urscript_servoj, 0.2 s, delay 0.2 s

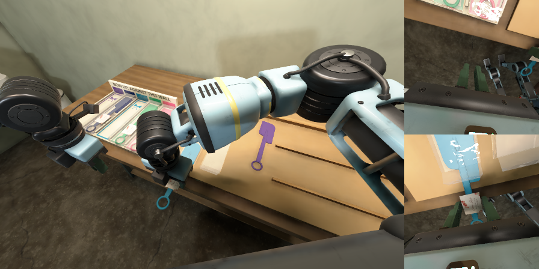R joints 129 5 -104 103 -88 77 -52, 413 44 21, 3 -2 -100, -51 -86 0, 47. L joints 145 51 -114 120 99 -78 34, 452 236 79, 0 0 -100, -50 -86 0, 14. Torso joints 319. Base. Head -8 49. Camera 219 -11 436, 65 -9 -75, -14 -99 0
servoj([2.2584, 0.0889, -1.8106, 1.7969, -1.5363, 1.3429, -0.9151]) # right
rq_move(147) # right
servoj([2.5292, 0.8968, -1.9884, 2.0894, 1.7262, -1.3604, 0.5973]) # left
rq_move(223) # left
set_torso([0.319])
set_base([0.000, 0.000, 0.0000])
set_head([-0.1412, 0.8544])

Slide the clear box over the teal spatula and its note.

servoj([2.2940, 0.1023, -1.7709, 1.8032, -1.4924, 1.3786, -0.9280]) # right
servoj([2.5254, 0.8874, -1.9855, 2.1156, 1.7202, -1.3544, 0.6335]) # left
